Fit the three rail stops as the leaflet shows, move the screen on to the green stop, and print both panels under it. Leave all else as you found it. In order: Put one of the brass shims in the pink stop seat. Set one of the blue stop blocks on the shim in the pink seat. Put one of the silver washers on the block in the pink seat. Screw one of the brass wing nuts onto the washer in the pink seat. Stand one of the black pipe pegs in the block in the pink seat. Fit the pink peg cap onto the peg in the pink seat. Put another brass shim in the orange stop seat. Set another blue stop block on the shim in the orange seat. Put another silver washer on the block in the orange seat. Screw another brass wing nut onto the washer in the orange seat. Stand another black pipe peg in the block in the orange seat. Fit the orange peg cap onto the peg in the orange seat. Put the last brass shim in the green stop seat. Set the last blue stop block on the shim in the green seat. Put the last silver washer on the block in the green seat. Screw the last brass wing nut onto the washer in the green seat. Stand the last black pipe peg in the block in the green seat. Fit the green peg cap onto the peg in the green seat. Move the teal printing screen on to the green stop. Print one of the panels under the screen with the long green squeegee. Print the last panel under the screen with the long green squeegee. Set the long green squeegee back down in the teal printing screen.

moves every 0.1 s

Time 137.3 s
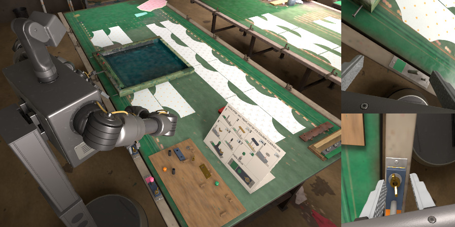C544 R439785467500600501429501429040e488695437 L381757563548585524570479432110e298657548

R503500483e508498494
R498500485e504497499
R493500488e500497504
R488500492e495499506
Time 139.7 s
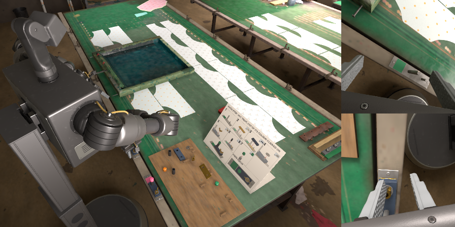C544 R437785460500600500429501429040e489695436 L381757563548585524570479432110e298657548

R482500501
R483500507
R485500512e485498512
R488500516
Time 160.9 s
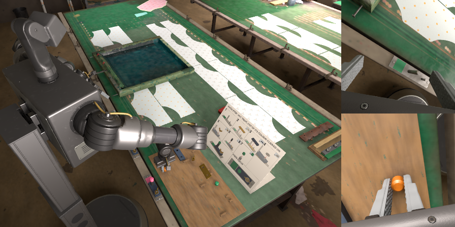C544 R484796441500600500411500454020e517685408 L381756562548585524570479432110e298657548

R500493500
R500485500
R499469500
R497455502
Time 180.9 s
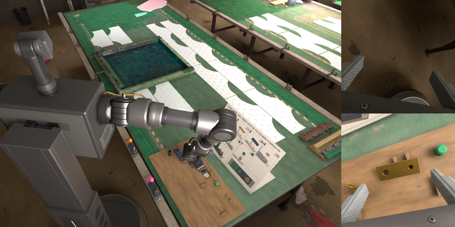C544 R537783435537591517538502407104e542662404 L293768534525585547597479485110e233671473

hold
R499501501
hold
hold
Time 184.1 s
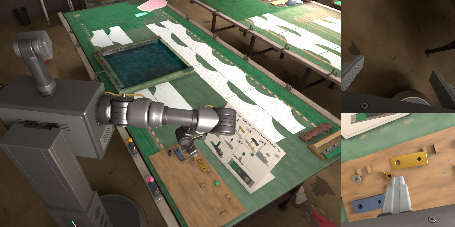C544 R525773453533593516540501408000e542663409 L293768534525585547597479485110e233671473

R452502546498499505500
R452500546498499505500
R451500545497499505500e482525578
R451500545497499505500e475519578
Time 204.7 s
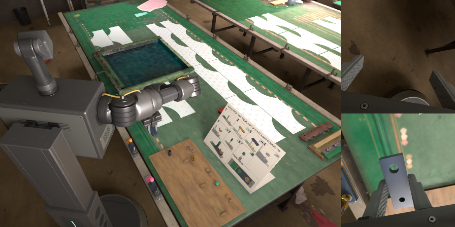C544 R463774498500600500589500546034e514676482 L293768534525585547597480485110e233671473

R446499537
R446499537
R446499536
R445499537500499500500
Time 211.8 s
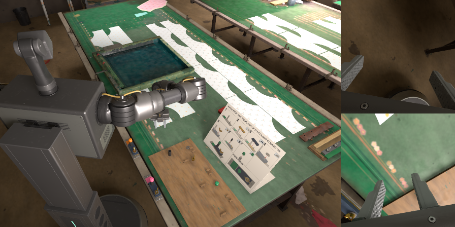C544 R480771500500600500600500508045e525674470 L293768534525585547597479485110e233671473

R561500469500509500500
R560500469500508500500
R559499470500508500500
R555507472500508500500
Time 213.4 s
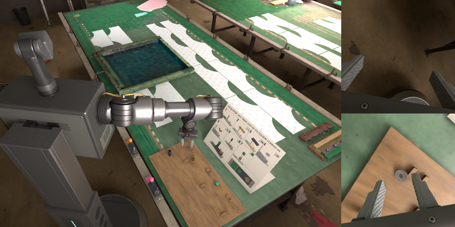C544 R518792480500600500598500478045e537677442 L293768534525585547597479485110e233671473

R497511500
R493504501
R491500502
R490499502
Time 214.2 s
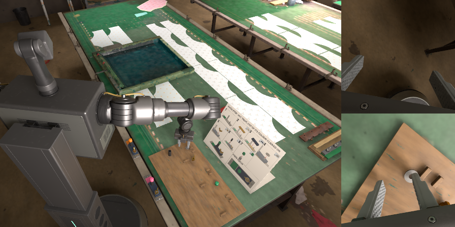C544 R514793481500600500597500478045e536679445 L293768534525585547597479485110e233671473

R505480499500491500500
R504483499500481500500
R503488499500469500500
R504492499500461500500
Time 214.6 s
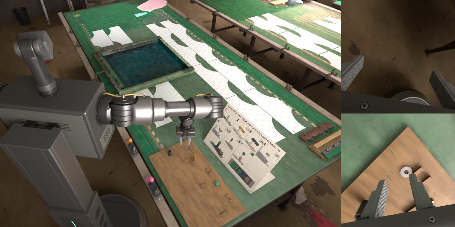C544 R515786481501600500600499502037e538674442 L293768534525585547597479485110e233671473

R505495499500456500500e502491499
R505495499500459500500
R504497499499473500500
hold
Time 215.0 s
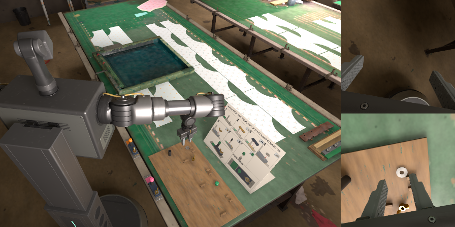C544 R517784480500600500585500553037e539672441 L293768534525585547597479485110e233671473

R500500500500498500500
hold
hold
R503508501
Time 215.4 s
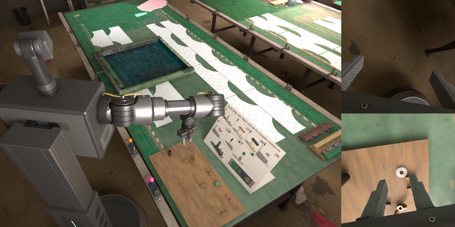C544 R517784480500600500584500555037e539672441 L293768534525585547597479485110e233671473

R506517501
R505524501
R502526500
R500521500
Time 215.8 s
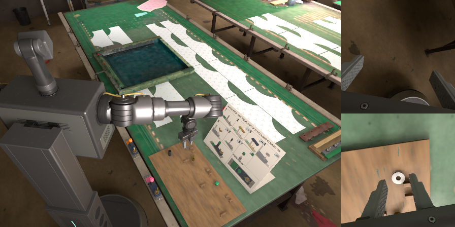C544 R519793481500600500584500554037e537676444 L293768534525585547597479485110e233671473

R500514500
R500507500
R500502499500500500463
R500500500
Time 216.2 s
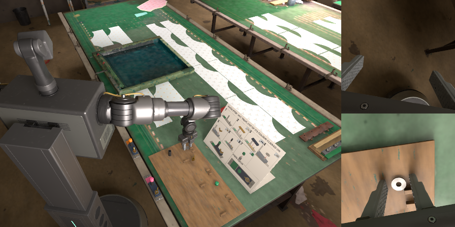C544 R519797481500600500584500555037e536679446 L293768534525585547597479485110e233671473

hold
hold
hold
hold
R500499500
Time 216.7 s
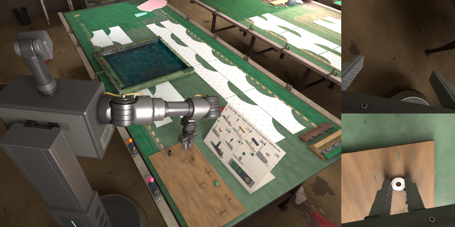C544 R519797481500600500584500554022e536679446 L293768534525585547597479485110e233671473

R500493500
R500484500
R500468500
R497455502
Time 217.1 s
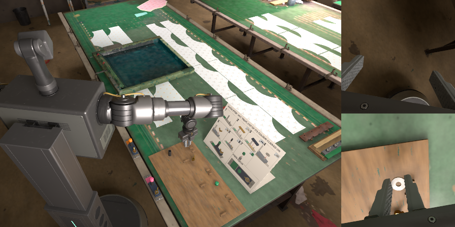C544 R519788481500600500584500554022e537675443 L293768534525585547597479485110e233671473

R483454508
R466460515e498485515
R452476523e489495536
R444491527
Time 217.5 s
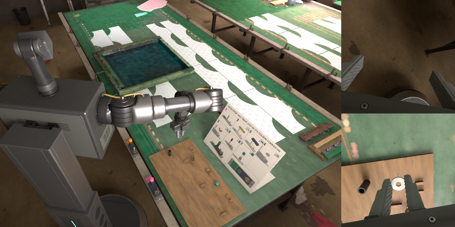C544 R504774488501600500584499554022e537669447 L293768534525585547597480485110e233671473

R440500528
R439501528
R440500527
R441500527e463508551
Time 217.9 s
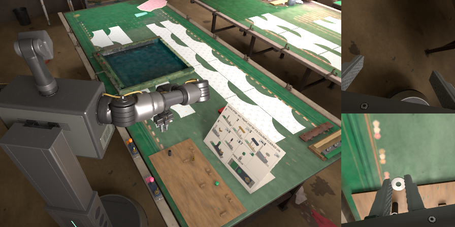C544 R480774499500600500584500554022e526674469 L293768534525585547597480485110e233671473

R440500528e458507550
R441500528e455508546
R440500528e452507543
R440500527
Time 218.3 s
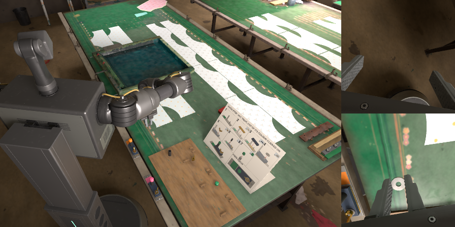C544 R455775511500600500584500554022e508677488 L293768534525585547597480485110e233671473

R440499528
R441499527
R441500527
R442500527
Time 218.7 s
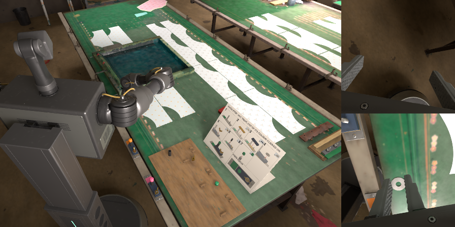C544 R431774523500600499584500554022e485679502 L293768534525585547597480485110e233671473

R440500528
R442500527
R448503524
R458508519
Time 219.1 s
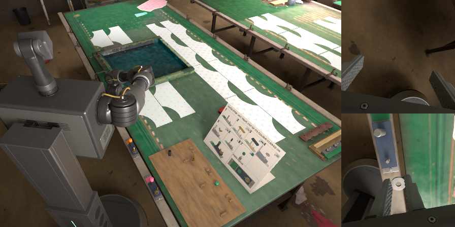C544 R408775533501600499584500554022e460681509 L293768534525585547597479485110e233671473

R474511512
R488512506
R498508502501500501500
hold
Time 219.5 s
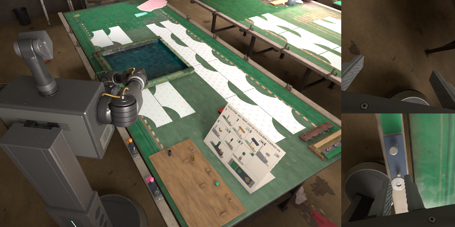C544 R404779536500600500584500554022e450683508 L293768534525585547597479485110e233671473

hold
hold
hold
R500501500
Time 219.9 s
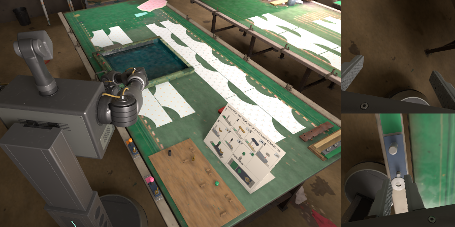C544 R404779536500600500584500554022e451683508 L293768534525585547597479485110e233671473

R501503500
R500506500
R500506500
R500506500
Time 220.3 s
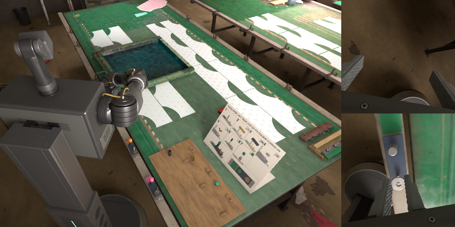C544 R404781536500600500584500555022e450685508 L293768534525585547597479485110e233671473

R500506500
R500506500
R500505500
R500505500
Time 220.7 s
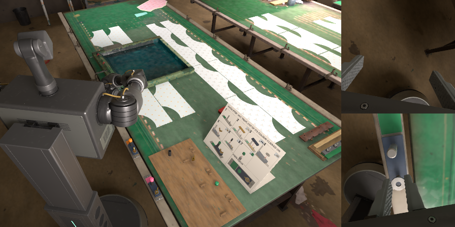C544 R404784536500600500584500554022e449686508 L293768534525585547597479485110e233671473

R500506500
R500506500
R500506500
R500505499
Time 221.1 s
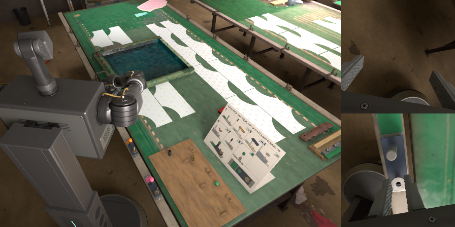C544 R403786536500600500584500554022e448688507 L293768534525585547597479485110e233671473

R500504499
R501504500
R501504500
R500504500
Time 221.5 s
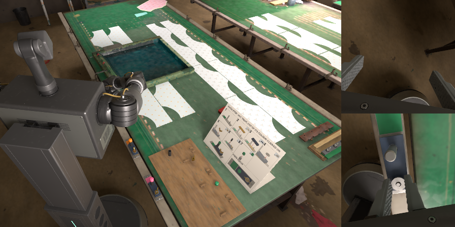C544 R404788536500600500584500554022e448689507 L293768534525585547597479485110e233671473

R500504500
R500504500
R500503500
hold
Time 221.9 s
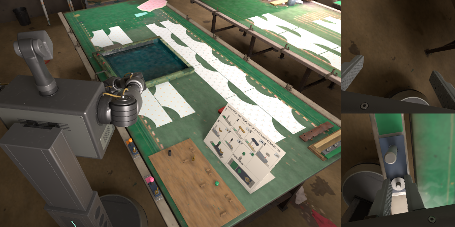C544 R404789536500600500584500555022e447690506 L293768534525585547597479485110e233671473

hold
R500500500500500500514
hold
hold
hold
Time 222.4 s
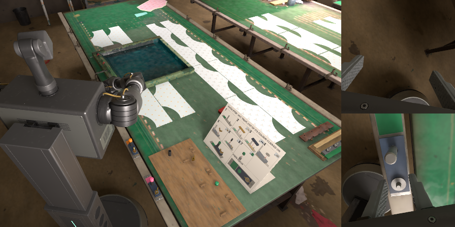C544 R403789536500600500584500555036e447690506 L293768534525585547597479485110e233671473

R501497500
R501484500500501500500
R501470499500502500495
R505461497500503500500
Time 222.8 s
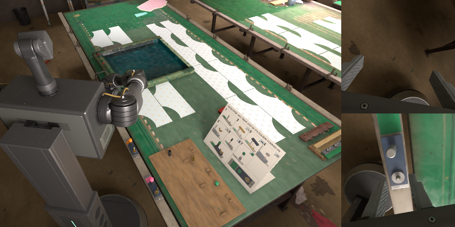C544 R404781536500600500585500553036e450686508 L293768534525585547597479485110e233671473

R513460492499505500500
R531472482499508500500e543481501
R547485472500510500500e555482497
R557496465500511500500e562489490
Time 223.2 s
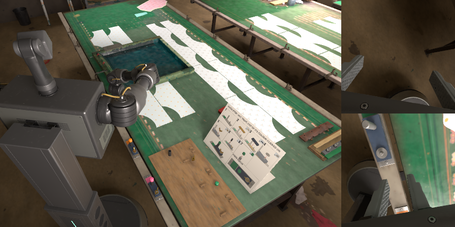C544 R417771528500600501590500543031e466678508 L293768534525585547597479485110e233671473

R558499464499512500500
R558501464499513500500
R557500465499513500500
R556500465499513500500
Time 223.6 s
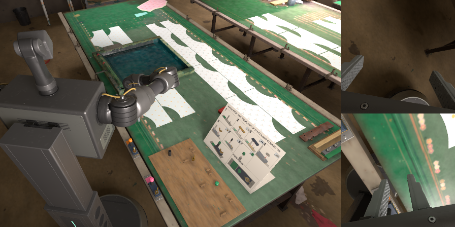C544 R441771513500600500597500526031e491677499 L293768534525585547597479485110e233671473

R556500465499513500500
R557501464500514500500
R557500465500514500500e550494458
R557500465499515500500e549492453
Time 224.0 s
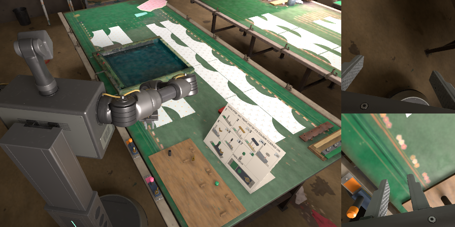C544 R464771498500600500600500506031e513676483 L293768534525585547597479485110e233671473

R556500466499514500500e546491449
R556500466500514500500e542493443
R556500465500514499500e540493438
R557500465500514499500
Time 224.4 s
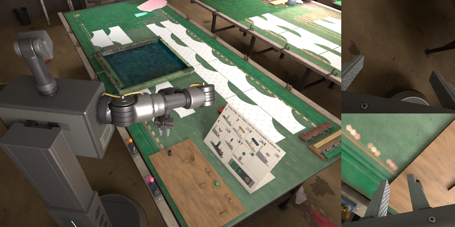C544 R487771484500600500599500486031e531673460 L293768534525585547597479485110e233671473

R557500466500513500500
R556500466500513500500
R555500466500512500500
R556500465500512500500
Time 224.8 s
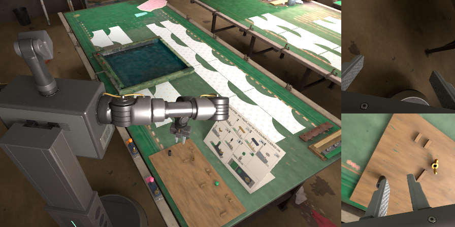C544 R510771470500600500595500468031e541668433 L293768534525585547597479485110e233671473

R555503467500511500500
R546517472500510500500
R533530480500508500500
R517532490500505499500
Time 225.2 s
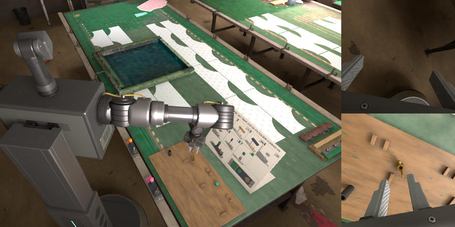C544 R527779459500600500590500456031e542665418 L293767534525585547597479485110e233671473

R506524498500503499500
R500513500
hold
hold
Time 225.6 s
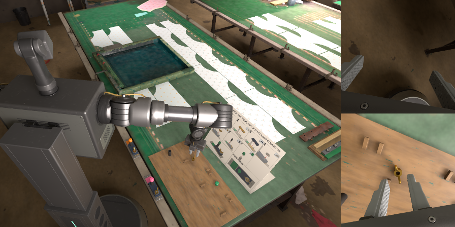C544 R527784459500600500589500455031e542668421 L293768534525585547597479485110e233671473

hold
R500500501
hold
hold
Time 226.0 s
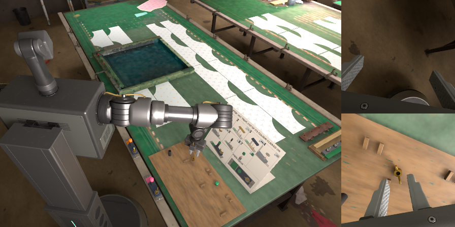C544 R527784459500600500589500455031e542668421 L293768534525585547597479485110e233671473

R499500501
hold
R500500501
hold
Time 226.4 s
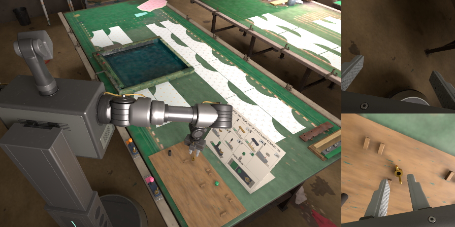C544 R527784459500600500589500455031e542668421 L293768534525585547597479485110e233671473

hold
R500501500
R500508500500501500500
R500517499500502500500
R499524499
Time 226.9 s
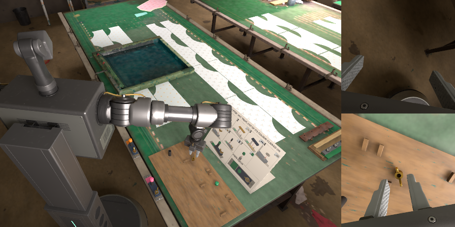C544 R527787459500600500589500453031e542670423 L293768534525585547597479485110e233671473

R500525499e497511515
R500520500
R500513501
hold
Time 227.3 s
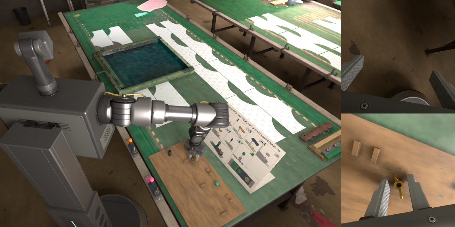C544 R527796459500600500588500453031e541674428 L293768534525585547597480485110e233671473

R500502499500500500470
hold
R500500500
hold
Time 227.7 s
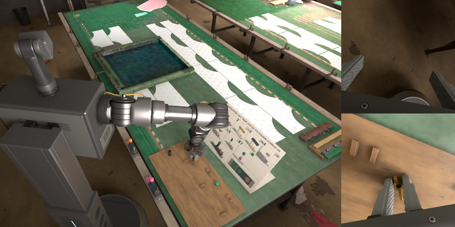C544 R527796459500600500588500453016e541674428 L293768534525585547597479485110e233671473

R500498500
R500493500
R500484500
R499468500500498500500
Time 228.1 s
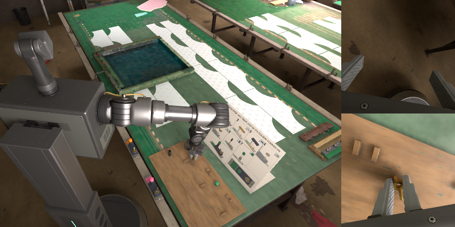C544 R527793459500600500588500453016e541673426 L293768534525585547597479485110e233671473

R496454502500496500500
R482454510500493500500
R466461520500490500500
R452477530499488500500
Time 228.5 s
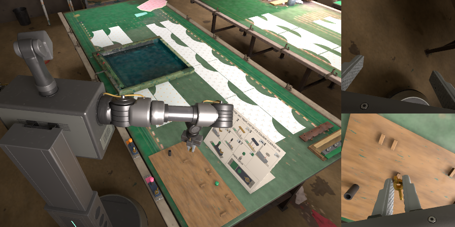C544 R520776463500600501592500461016e542666422 L293767534525585547597480485110e233671473

R445492535499487500500
R442500537499486500500e486515564
R441500536500486501500
R441500535500485501500
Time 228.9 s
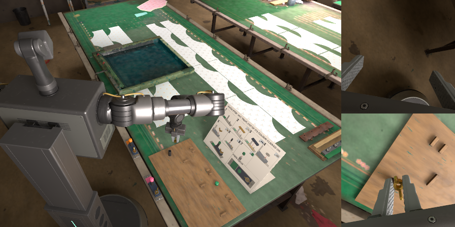C544 R497774478500600500598500480016e537671445 L293768535525585547597480485110e233671473

R440500535500484500500
R441500535500484500500
R441500536500484500500e458509563
R442500536500484500500
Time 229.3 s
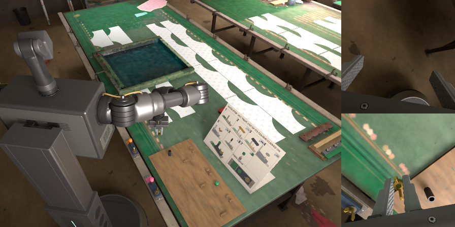C544 R473774492500600500600500502016e523677472 L293768534525585547597480485110e233671473

R442499536500484500500
R442499535500484500500
R442500534500485500500
R442500535501485500500
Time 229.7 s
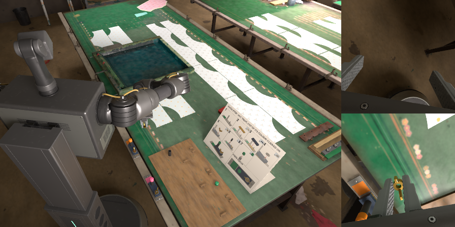C544 R450774507500600499597500525016e502680492 L293768534525585547597480485110e233671473

R442500536501485501500
R442499536500485501500e439497530
R442500535500486500500
R442500535501487500500
